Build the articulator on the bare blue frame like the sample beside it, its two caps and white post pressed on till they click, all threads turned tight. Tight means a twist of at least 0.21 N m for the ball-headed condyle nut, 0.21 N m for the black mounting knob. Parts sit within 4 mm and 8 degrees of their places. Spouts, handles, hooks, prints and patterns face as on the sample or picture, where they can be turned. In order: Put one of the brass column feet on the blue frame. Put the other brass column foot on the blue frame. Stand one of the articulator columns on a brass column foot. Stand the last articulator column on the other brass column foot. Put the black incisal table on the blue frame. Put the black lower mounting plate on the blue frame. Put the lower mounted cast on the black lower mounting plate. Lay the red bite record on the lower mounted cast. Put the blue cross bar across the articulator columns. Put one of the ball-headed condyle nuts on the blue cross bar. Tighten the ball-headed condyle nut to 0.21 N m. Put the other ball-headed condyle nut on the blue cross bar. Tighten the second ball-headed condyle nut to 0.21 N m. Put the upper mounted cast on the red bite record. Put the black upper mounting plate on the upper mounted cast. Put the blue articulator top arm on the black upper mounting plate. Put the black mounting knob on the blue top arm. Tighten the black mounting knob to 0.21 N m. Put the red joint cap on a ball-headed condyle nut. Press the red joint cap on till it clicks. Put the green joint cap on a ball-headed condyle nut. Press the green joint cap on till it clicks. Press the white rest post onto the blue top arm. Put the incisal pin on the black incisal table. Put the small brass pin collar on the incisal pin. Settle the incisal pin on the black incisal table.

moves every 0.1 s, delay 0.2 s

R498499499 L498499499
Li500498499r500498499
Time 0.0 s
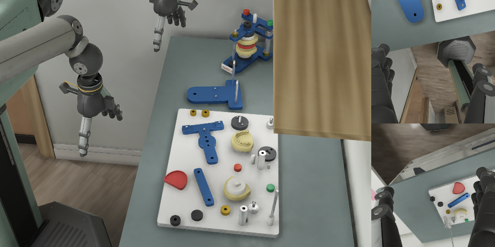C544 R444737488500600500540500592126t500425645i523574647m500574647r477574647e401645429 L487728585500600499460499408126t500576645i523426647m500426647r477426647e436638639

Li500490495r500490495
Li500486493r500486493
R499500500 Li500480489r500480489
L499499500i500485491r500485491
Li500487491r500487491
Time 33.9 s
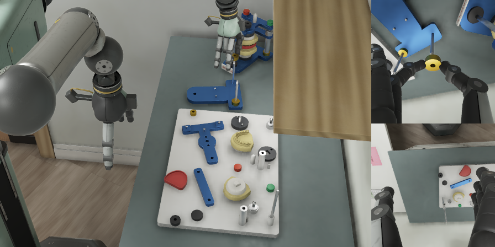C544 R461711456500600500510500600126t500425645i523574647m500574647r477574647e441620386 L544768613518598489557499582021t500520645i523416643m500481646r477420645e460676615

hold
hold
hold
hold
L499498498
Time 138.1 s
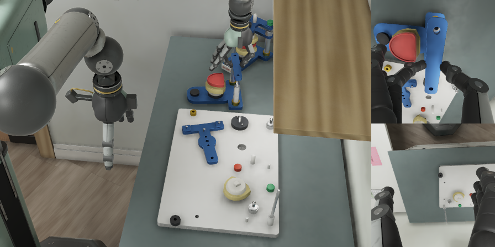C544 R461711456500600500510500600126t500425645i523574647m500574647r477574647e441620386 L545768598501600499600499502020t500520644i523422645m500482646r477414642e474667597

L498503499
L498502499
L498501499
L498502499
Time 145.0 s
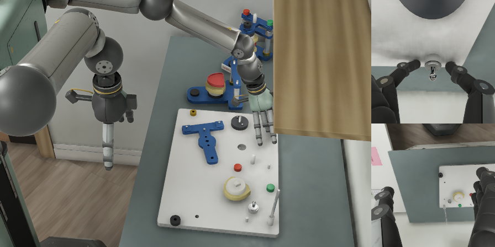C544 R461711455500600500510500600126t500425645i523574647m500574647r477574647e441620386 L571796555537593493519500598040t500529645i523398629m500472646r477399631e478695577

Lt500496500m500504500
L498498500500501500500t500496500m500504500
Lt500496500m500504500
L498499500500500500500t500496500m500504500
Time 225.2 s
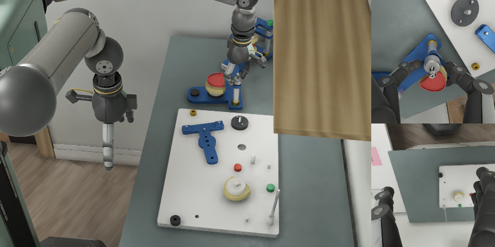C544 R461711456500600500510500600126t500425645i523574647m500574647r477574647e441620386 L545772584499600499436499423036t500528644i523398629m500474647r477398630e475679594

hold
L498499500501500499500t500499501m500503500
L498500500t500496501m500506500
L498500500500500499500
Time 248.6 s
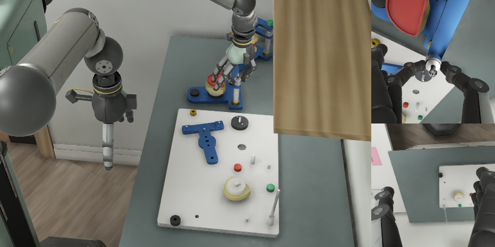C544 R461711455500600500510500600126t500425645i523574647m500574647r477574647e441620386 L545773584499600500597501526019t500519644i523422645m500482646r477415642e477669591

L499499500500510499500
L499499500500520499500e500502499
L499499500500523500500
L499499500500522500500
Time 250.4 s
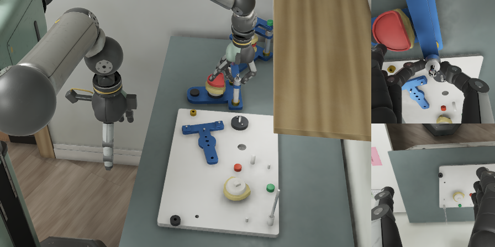C544 R461711456500600500510500600126t500425645i523574647m500574647r477574647e441620386 L545773584499600500596501471022t500520644i523422645m500480647r477415642e477668591

Lt500501500m500501499
Lt500503500m500499499
Lt500508500i500492496m500494499r500494496
Lt500512500i500485491m500489499r500490494
Lt500513501i500481488m500487500r500487491
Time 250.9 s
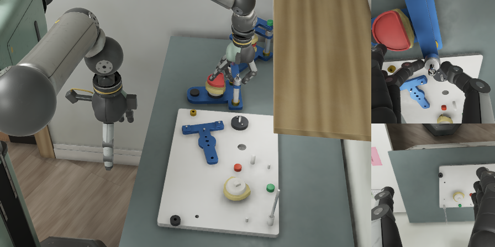C544 R461711456500600500510500600126t500425645i523574647m500574647r477574647e441620386 L545772584500600500596501471029t500524644i523421645m500477646r477414642e477668592

Lt500513501i500484490m500488501r500489491
L498497499t500513501i500489492m500489501r500493494
L498491499t500513500i500494495m500489500r500494494
L498485496500497500500t500513500m500489500
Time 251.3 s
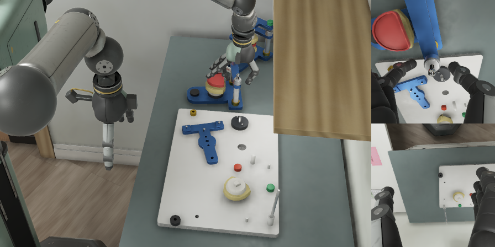C544 R461711456500600500510500600126t500425645i523574647m500574647r477574647e441620386 L545772584499600501596501471058t500538645i523401632m500462647r477403634e477668592

L497481485499490500500t500513500i500498498m500489500
L496482472499483500500t500509500
L496490459498474500500
L495499449497466500500
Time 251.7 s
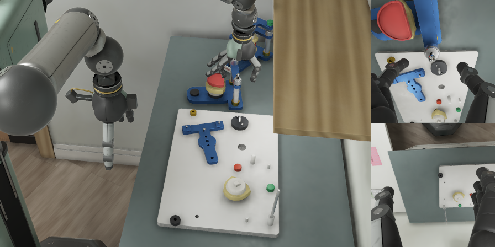C544 R461711456500600500510500600126t500425645i523574647m500574647r477574647e441620386 L544765578500600499599500485084t500552645i523398629m500450647r477402633e477664593

L495505445497461500500
L495507445497458499500
L495507446497456498500
L494507447497455497500
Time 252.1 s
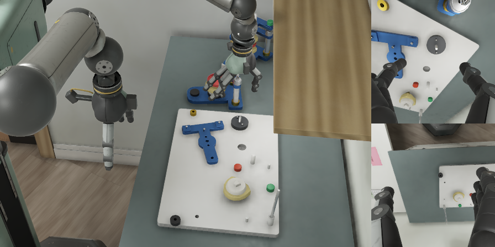C544 R461711455500600500510500600126t500425645i523574647m500574647r477574647e441620386 L543767555502600495592500540087t500554645i523398629m500449647r477402633e478669589

L494507448498455497500
L494506448498455497500
L495506448498455496500
L495507448499455496500
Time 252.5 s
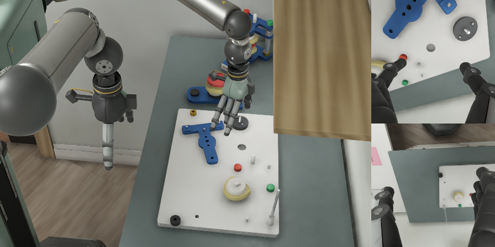C544 R461711456500600500510500600126t500425645i523574647m500574647r477574647e441620386 L541770532509599495546500589087t500554645i523398629m500449647r477402633e481677582

L495507447500455496500e511508449
L495507445501456496500e509502439
L495506444501458496500e506501429
L496506448502463496500e498502427
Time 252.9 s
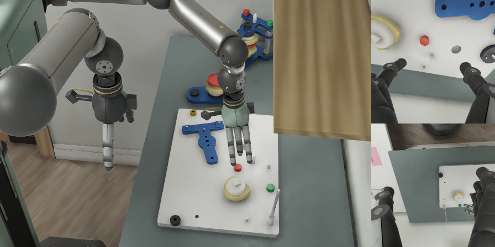C544 R461711456500600500510500600126t500425645i523574647m500574647r477574647e441620386 L539773508515599503480500598087t500554645i523398629m500449647r477402633e485681561

L497506453501469497500
L497508463501477498500
L496511477501485498500
L497511490500492498500
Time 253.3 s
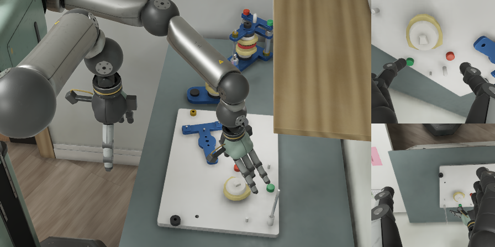C544 R461711455500600500510500600126t500425645i523574647m500574647r477574647e441620386 L537777488515598513438499578087t500554645i523398629m500449647r477402633e481683531

L499507498
L499501502500499500500
hold
L498499501
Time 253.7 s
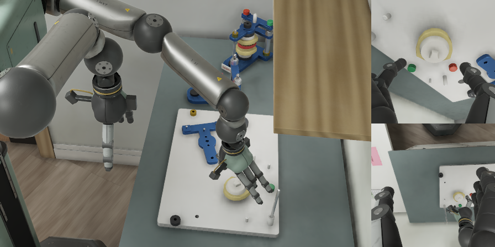C544 R461711455500600500510500600126t500425645i523574647m500574647r477574647e441620386 L537780485515598515432499573087t500554645i523398629m500449647r477402633e479686524

hold
hold
hold
hold
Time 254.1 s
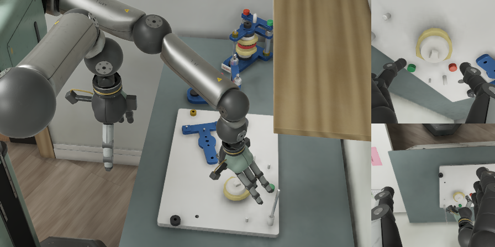C544 R461711455500600500510500600126t500425645i523574647m500574647r477574647e441620386 L537781484515598515432499573087t500554645i523398629m500449647r477402633e478686524

L498499503
L498499504
hold
L499499503
hold
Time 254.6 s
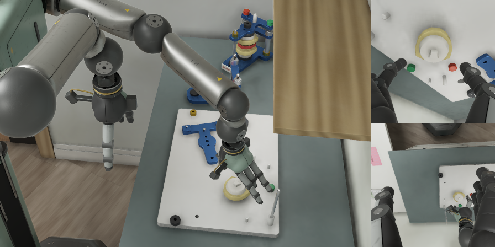C544 R461711455500600500510500600126t500425645i523574647m500574647r477574647e441620386 L537781485515598515432499573087t500554645i523398629m500449647r477402633e479686525

hold
L498504501
L498510501499500500500
L498515502499501499500
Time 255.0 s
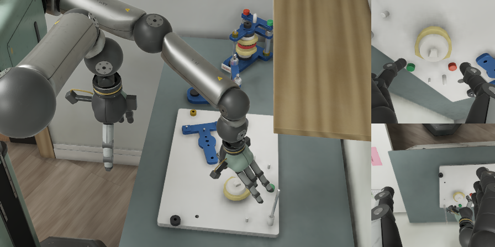C544 R461711455500600500510500600126t500425645i523574647m500574647r477574647e441620386 L537781485515598515432499573087t500554645i523398629m500449647r477402633e479686524

L498518502499501499500
L498518502
L498516501
L498512501
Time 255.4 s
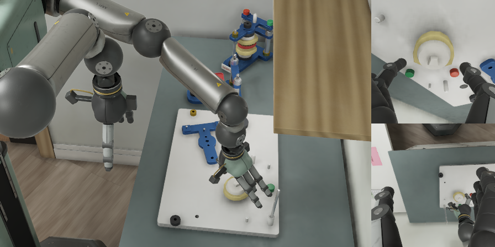C544 R461711455500600500510500600126t500425645i523574647m500574647r477574647e441620386 L537788485515598513433500574087t500554645i523398629m500449647r477402633e477691522

L498508502
L498503502
hold
hold
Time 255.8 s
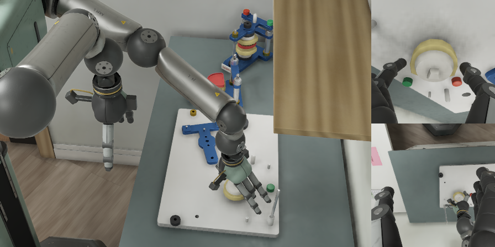C544 R461711455500600500510500600126t500425645i523574647m500574647r477574647e441620386 L537794485515598514433500574087t500554645i523398629m500449647r477402633e474694519

hold
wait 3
L497499501
hold
L496498502
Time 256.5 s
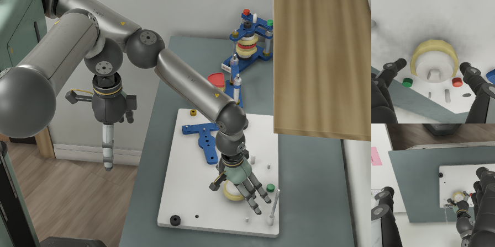C544 R461711455500600500510500600126t500425645i523574647m500574647r477574647e441620386 L538793485515598513433500574087t500554645i523398629m500449647r477402633e474694518

hold
hold
L498499503500499500500t500495500m500502500
Lt500494500m500504500
